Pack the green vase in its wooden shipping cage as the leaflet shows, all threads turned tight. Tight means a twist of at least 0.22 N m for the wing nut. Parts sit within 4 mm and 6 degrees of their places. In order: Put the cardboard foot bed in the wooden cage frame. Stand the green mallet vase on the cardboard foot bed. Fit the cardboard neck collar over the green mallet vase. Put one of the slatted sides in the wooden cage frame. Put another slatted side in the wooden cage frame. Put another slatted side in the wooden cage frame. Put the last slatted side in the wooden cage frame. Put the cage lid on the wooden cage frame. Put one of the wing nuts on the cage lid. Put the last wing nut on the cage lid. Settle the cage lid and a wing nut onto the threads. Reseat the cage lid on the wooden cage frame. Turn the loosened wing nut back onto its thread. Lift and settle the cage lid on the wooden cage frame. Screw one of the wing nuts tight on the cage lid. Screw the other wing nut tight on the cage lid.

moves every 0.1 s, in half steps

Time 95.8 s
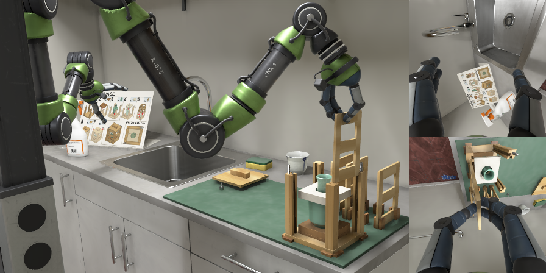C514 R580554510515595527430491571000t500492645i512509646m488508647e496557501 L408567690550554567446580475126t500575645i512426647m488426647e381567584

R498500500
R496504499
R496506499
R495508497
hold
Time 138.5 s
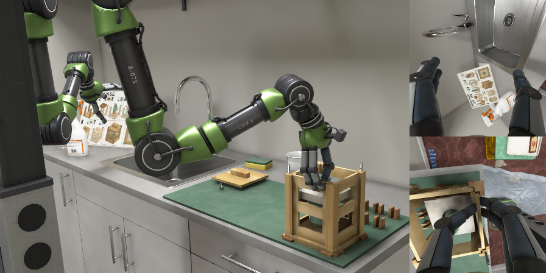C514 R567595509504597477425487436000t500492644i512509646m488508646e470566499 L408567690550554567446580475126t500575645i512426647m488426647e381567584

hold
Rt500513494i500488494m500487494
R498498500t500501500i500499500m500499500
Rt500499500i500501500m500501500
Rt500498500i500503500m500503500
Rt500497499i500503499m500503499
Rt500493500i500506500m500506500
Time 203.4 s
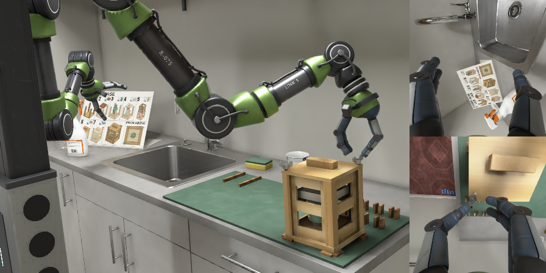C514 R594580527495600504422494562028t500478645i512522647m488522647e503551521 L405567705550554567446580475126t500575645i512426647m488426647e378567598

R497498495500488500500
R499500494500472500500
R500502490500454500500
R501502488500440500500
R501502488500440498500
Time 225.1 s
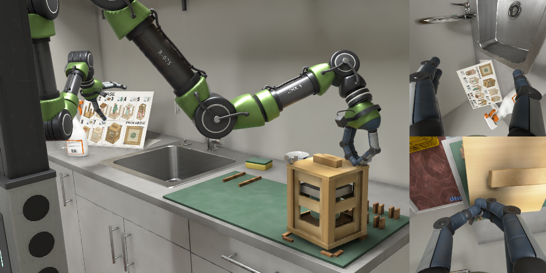C514 R594586522496600506440493580000t500496640i512504642m488510643e503551519 L404567705550554567446580475126t500575645i512426647m488426647e378567598

R502494498m500504501
R502484500t500495501m500504501
R502474500m500504501
R500470500t500496501m500500501
R498472500m500497500
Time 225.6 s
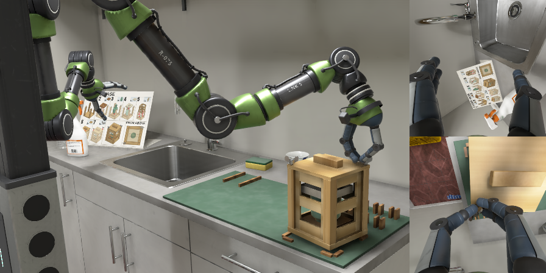C514 R595583522496600505436493576003t500491641i512506643m488514644e504551519 L405567705550554567446580475126t500575645i512426647m488426647e378567598

Rt500497502i500505502m500499501
Rt500495503i500508502m500501501
Rt500494503i500508503m500504502
R498498498t500495502i500506502
Rt500496502i500504502
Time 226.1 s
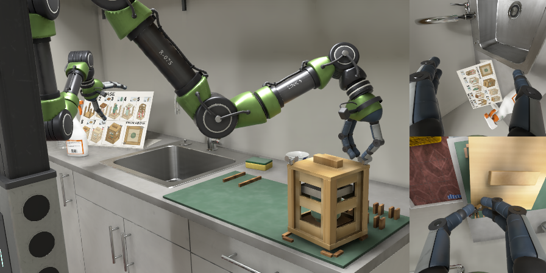C514 R594581522496600505436493576013t500485644i512514646m488515646e504551519 L405567704550554567446580475126t500575645i512426647m488426647e378567598

hold
R498500500i500501500
R496508499498510500500
R496518499498520500500
R496526501500520500500t500501500
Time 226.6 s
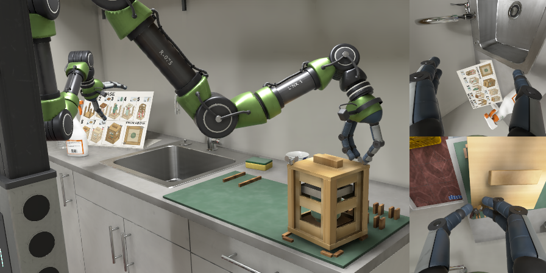C514 R594582522496600505440494579017t500482646i512516646m488516646e504551519 L405567704550554567446580475126t500575645i512426647m488426647e378567598

R498526500500512500500t500504500i500497500m500497500
R498520500t500505500i500496500m500496500
R498512500500502500500t500505500m500496500
R498508500500516500500t500504500i500496501m500496501
R498510502500532500500t500505498i500498499m500497499
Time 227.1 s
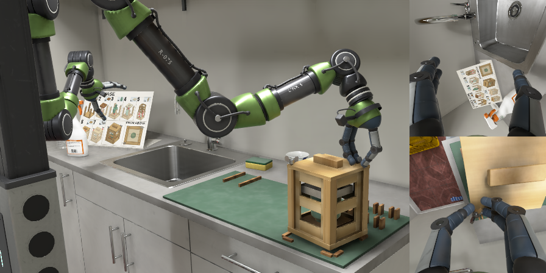C514 R594585522497600505446494584010t500487646i512513646m488513647e504550520 L404567705550554567446580475126t500575645i512426647m488426647e378567598

R498510502500546500500t500516493i500489496m500489496
R495510503500552502500t500524487i500483492m500483492
R493508503500554502500
R493508505502554502500t500522489i500492497
R491508504502556502500t500521490i500499500m500484494
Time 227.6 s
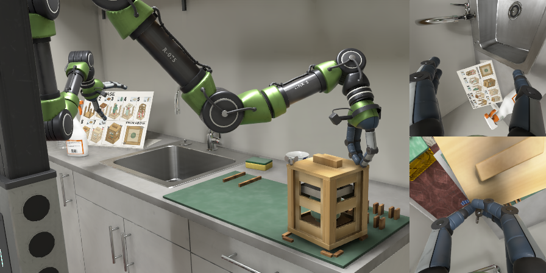C514 R595585522500600506478495597001t500488645i512498640m488514646e508548521 L405567704550554567446580475126t500575645i512426647m488426647e378567598

R490508506502554502500t500520490i500501501
R492508506501542504500t500520490m500483494
R495510505t500519491m500483494
hold
hold
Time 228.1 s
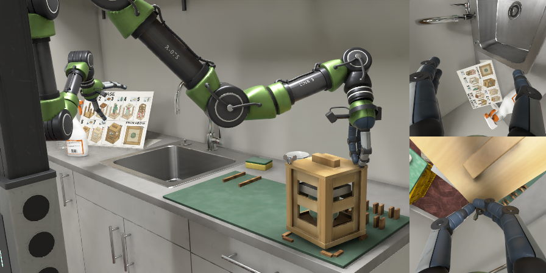C514 R595585522501600506502494600004t500487646i512500642m488515647e511545522 L405567704550554567446580475126t500575645i512426647m488426647e378567598

hold
R493510503502478502500t500518491i500501500m500485494
R494510501502452502500t500510495i500506502m500491497
R494510501500440502500t500500499i500514504m500499499
R494508499500444502500t500494501i500516505m500503501
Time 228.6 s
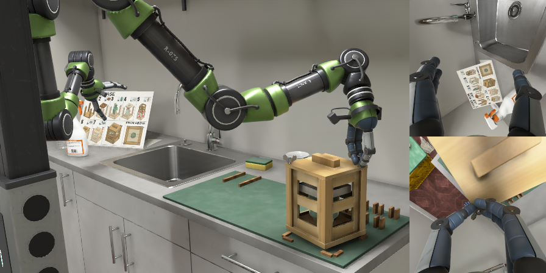C514 R595585522500600506482494598004t500488644i512505643m488513645e509547521 L405567705550554568446580475126t500575645i512426647m488426647e378567598

R492504498500464502500t500493501i500513503m500505501
R495502497t500493501i500508502m500506502
R495492497i500507502m500506502
R496482499500498500500t500499500i500506502m500506502
R496474499t500501500i500505502m500505502
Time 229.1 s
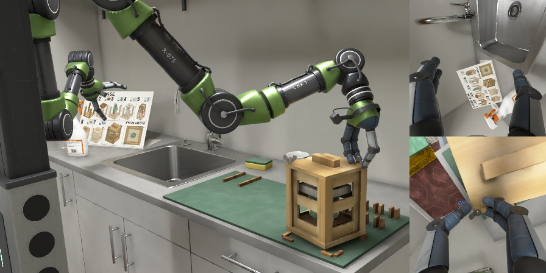C514 R594585522498600506467494594021t500480645i512518647m488518647e507549521 L405567704550554568446580475126t500575645i512426647m488426647e378567598

R496470499t500502500i500500501
Ri500498500m500499500
R496488499m500497499
hold
hold
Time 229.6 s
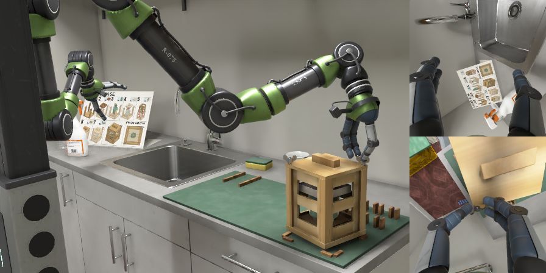C514 R594581522498600506466494594019t500482645i512517647m488518647e507548521 L405567704550554567446580475126t500575645i512426647m488426647e378567598

hold
R496486499500498500500
R490474500500494500500t500496500i500504500m500503500
R473462502500484500500t500495500m500504500
R450462505500470500500
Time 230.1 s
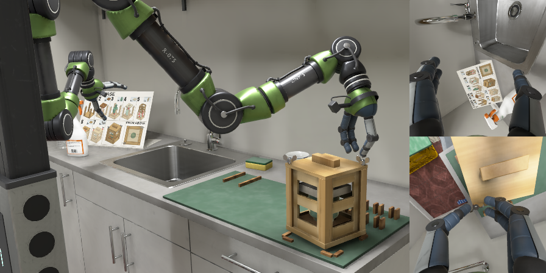C514 R592577523498600505461494592025t500478645i512520647m488520647e507549521 L405567704550554567446580475126t500575645i512426647m488426647e378567598

R420470510500452500500
R394482515500436500500
R377492517500424500500
R371498517500418502500
R371504517500418502500
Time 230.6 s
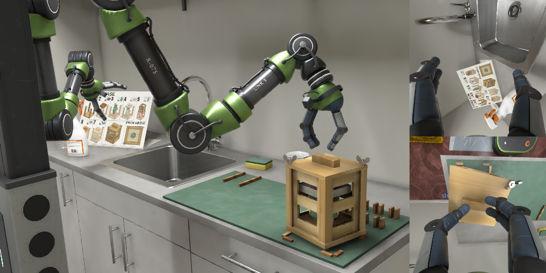C514 R569574526496600503422495562028t500477645i512521647m488522647e488560519 L405567704550554567446580475126t500575645i512426647m488426647e378567598

R377510517502420502500
R392518514502432500500
R413526511502444500500
R443532507500464500500
R469532503500480502500
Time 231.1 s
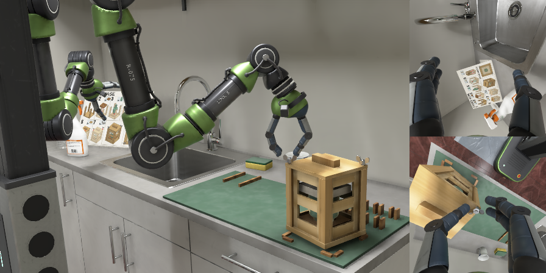C514 R550579529495600501403494523028t500477645i512521647m488522647e465566514 L404567705550554567446580475126t500575645i512426647m488426647e378567598

R485522501
hold
R498502498502500500500
R498500498
hold
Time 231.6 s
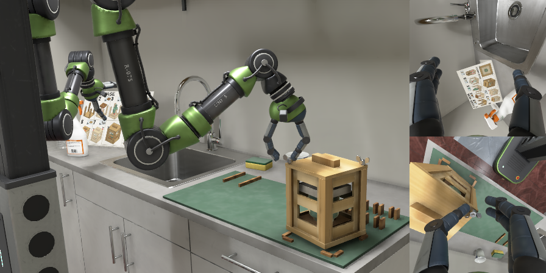C514 R549581529494600501402494521028t500477645i512521647m488522647e462567513 L405567705550554567446580475126t500575645i512426647m488426647e378567598

R498498498
R498488498502504498500
R500480498505508497500t500496500i500504500m500504500
R503470497513520497500t500493500i500508500m500507500
R503466497524534495500
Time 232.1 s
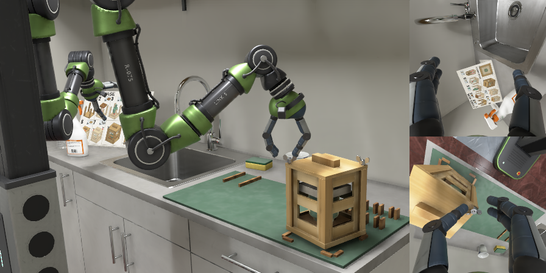C514 R549577529496600506404494527036t500473646i512526647m488526647e463566514 L405567705550554567446580475126t500575645i512426647m488426647e378567598

R505468495535552492500
R506474493543564489500
R508480494548570488500
R508484494552574489500
R508484494552574489500
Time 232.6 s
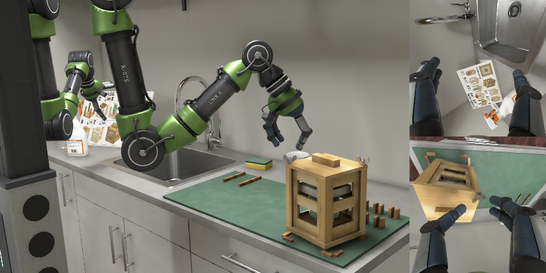C514 R551572529514592537427485566042t500470646i512529647m488529647e461567512 L405567705550554567446580475126t500575645i512426647m488426647e378567598

R507486495554574490500
R507486495553574492500
R507488497553574494500
R509486498553574494500
R509486498554574496500
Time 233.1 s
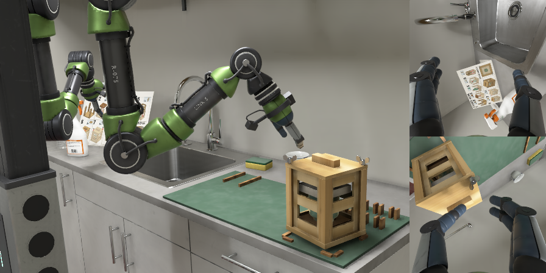C514 R554569529545572553468457585042t500470646i512529647m488529647e451567511 L405567705550554567446580475126t500575645i512426647m488426647e378567598

R509488498556572497500
R509488498556572497500
R511490498556572498500
R510490500556572498500
R512492501557572501500
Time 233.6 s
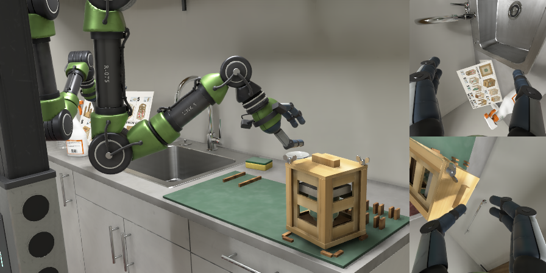C514 R557566529574549546509425566042t500470646i512529647m488529647e443567510 L405567705550554567446580475126t500575645i512426647m488426647e378567598

R512492503557572501500
R512492501559572503500
R512494501558570505500
R512496501558570505500
R514498501558570505500
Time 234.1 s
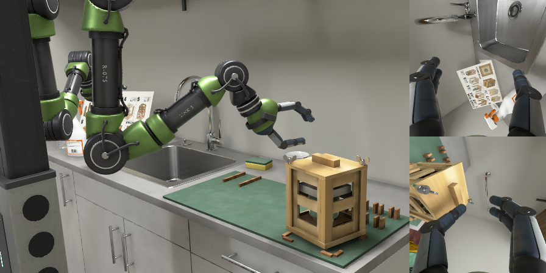C514 R561565529591537520534407516042t500470646i512529647m488529647e440566509 L405567705550554567446580475126t500575645i512426647m488426647e378567598

R514498503558572507500
R514498501557570509500
R514500501557570511500
R516502502557570511500
R516504502557572511500
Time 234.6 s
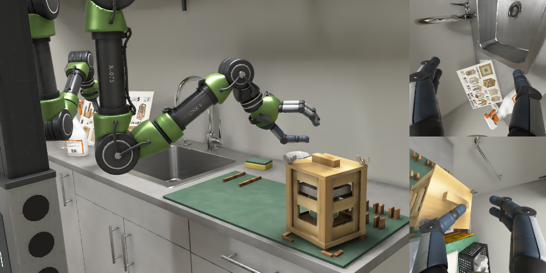C514 R564565529590542487533415459042t500470646i512529647m488529647e445567509 L405567705550554567446580475126t500575645i512426647m488426647e378567598

R516502502558572513500
R516504502556572515500
R516504502556570515500
R516506502556570517500
R516506500555572519500
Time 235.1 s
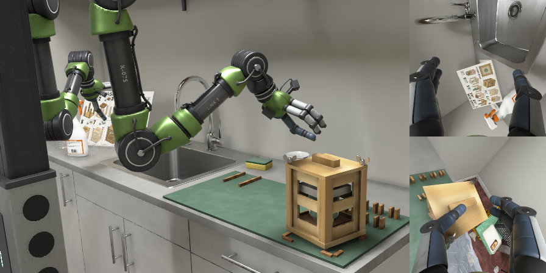C514 R568567530571561465507444417042t500470645i512529647m488529647e457567512 L405567705550554567446580475126t500575645i512426647m488426647e378567598

R517506498555572521500
R517506498553572520500
R517508498550572522500
R517508498550572522500
R517508498550572524500
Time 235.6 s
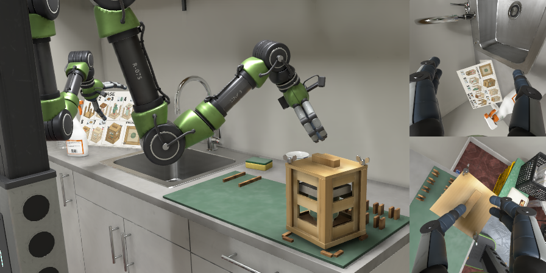C514 R571569529538585463465477409042t500470646i512529647m488529647e472565516 L405567705550554567446580475126t500575645i512426647m488426647e378567598

R515510497549572526500
R515510495549574528500
R515510495547572527500
R513510495543568526500
R512508494537562525500
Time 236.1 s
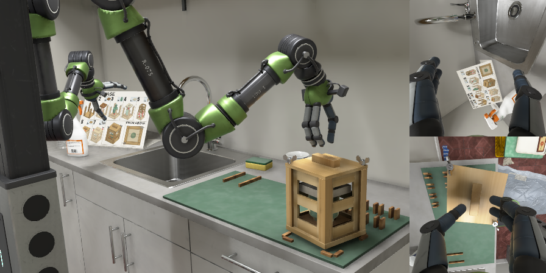C514 R574572529505599484425493435042t500470646i512529647m488529647e484561516 L405567705550554567446580475126t500575645i512426647m488426647e378567598

R507506495530548519500
R505504497522534513500
R500502498511518507500
hold
hold
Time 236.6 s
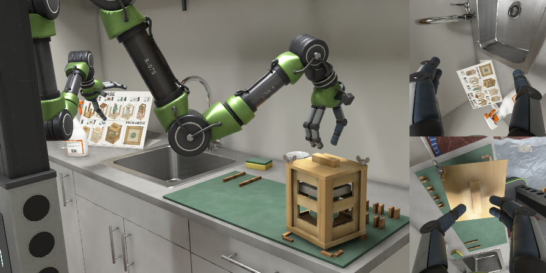C514 R575573529495600496414494450042t500470645i512529647m488529647e488560514 L405567704550554567446580475126t500575645i512426647m488426647e378567598

hold
R498512498
R498528498
R498548498502500500500
R498556498t500504500i500494499m500495500
R498548498t500512500i500487499m500488500
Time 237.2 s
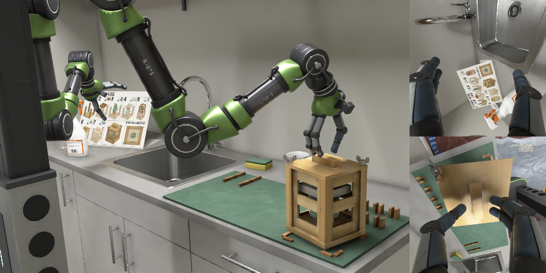C514 R575580529495600497414494450041t500471646i512528647m488528647e485561514 L405567705550554567446580475126t500575645i512426647m488426647e378567598

R498534498t500512500i500487500m500488500
Rt500512500i500488500m500487500
Rt500504499i500497499m500496499
Rt500512495i500491496m500490496
Rt500522489i500483492m500482492
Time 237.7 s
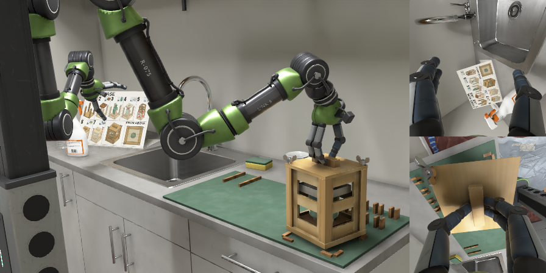C514 R575584529495600497414494450018t500482645i512517647m488517647e484561514 L405567705550554567446580475126t500575645i512426647m488426647e378567598

R498500500t500527485i500478490m500478490
hold
Rm500477490
Ri500478491
R496498499
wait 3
R498496500
R498492500
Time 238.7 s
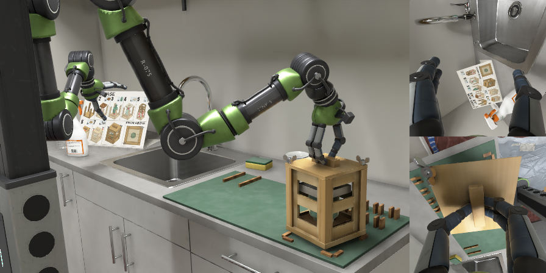C514 R575584529495600497414494450016t500484644i512516646m488516646e484561514 L405567704550554567446580475126t500575645i512426647m488426647e378567598

R498490500
R498488500
R496488499
R496488499
R496488499
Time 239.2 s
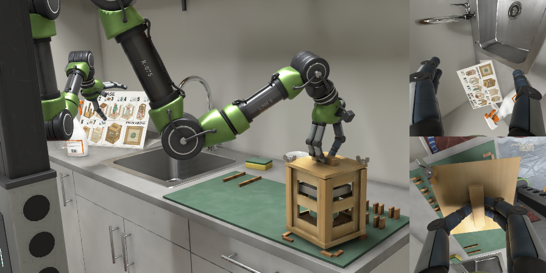C514 R575583529494600497414494450016t500484644i512516646m488516646e484561514 L405567704550554567446580475126t500575645i512426647m488426647e378567598

R498488500
hold
hold
R496492501
hold
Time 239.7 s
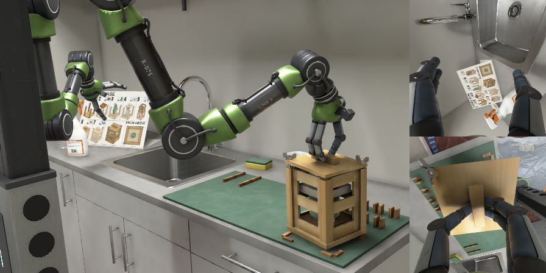C514 R575582529494600497414494450016t500484644i512516646m488516646e484561514 L405567704550554567446580475126t500575645i512426647m488426647e378567598

R498490500500498500500
R497490497500496500500
R495490493500492500500
R494492490500488498500
R495492487500486498500
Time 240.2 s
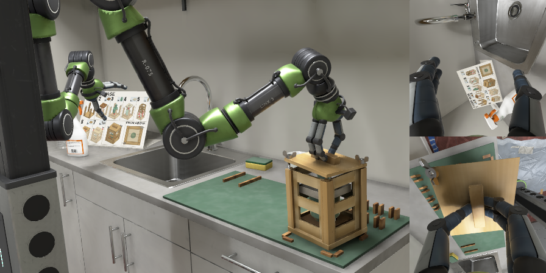C514 R575582528494600497417493445016t500484644i512516646m488516646e485561513 L405567704550554567446580475126t500575645i512426647m488426647e378567598

R495490487500484498500
R495490487498484500500
R495492487498484500500
R495496487500486500500
R493496486500488498500
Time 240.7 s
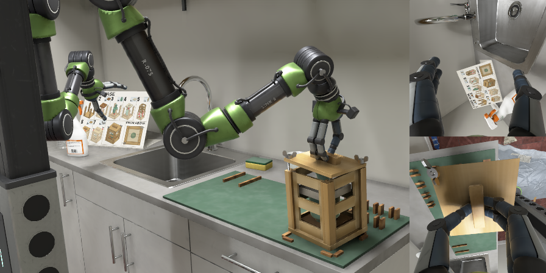C514 R574581525494600496423493436016t500484644i512516646m488516646e486561512 L405567705550554567446580475126t500575645i512426647m488426647e378567598

R494496488500490498500t500525488i500478490
hold
R497496495
hold
hold
hold
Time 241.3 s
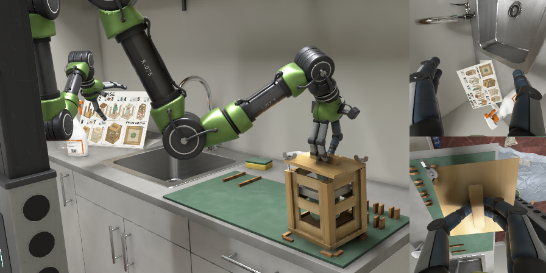C514 R574581524494600496426493433016t500483644i512516646m488516646e486561512 L405567705550554567446580475126t500575645i512426647m488426647e378567598

L512498494500504498500
L531496489499510496500
L562496479499518494500
L587494469498526489500
L612494458499534487500
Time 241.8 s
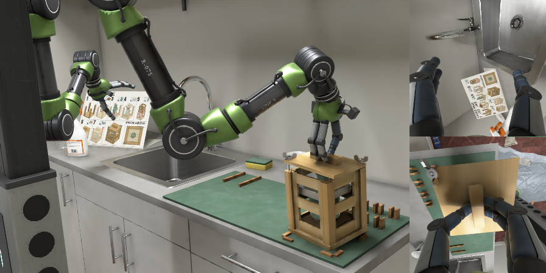C514 R574581524494600496426493434016t500483644i512516646m488516646e486561512 L416566701559553561447582481126t500575645i512426647m488426647e378567598

L627494449497540485500
L632494442495542485500
L634494436493542484500
L629496429493542486500
L627498422491542486500
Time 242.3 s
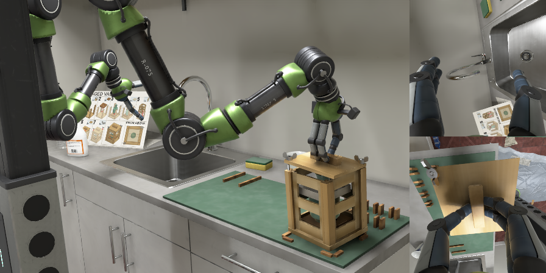C514 R574581524494600496426493434016t500483644i512516646m488516646e486561512 L446565687579547538451587493126t500575645i512426647m488426647e380567599

L624500416489544485500
L621500411489544485500
L616502406487544487500
L613502403486542489500
L608504398484542488500
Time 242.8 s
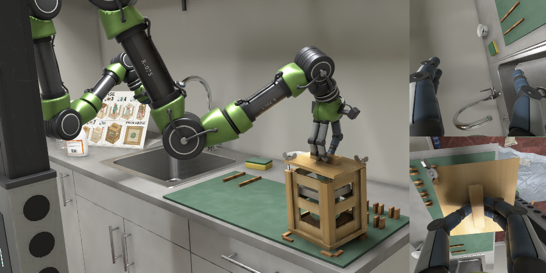C514 R574581524494600496426493434016t500483644i512516646m488516646e486561512 L472566667591542508458591499126t500575645i512426647m488426647e383567601

L605506393484542490500
L598508387481542492500
L594508384481542494500
L589510381479542493500
L586510378479540495500
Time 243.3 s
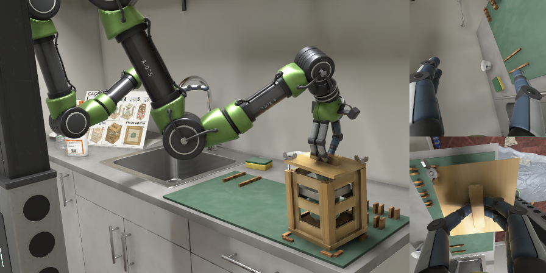C514 R574581524494600496426493434016t500483644i512516646m488516646e486561512 L493567642590535475463593498126t500575645i512426647m488426647e389566603

L580510375478540497500
L577510370478540499500
L572512367478540499500
L566512365475538500500
Ri500477489 L560512364475538502500
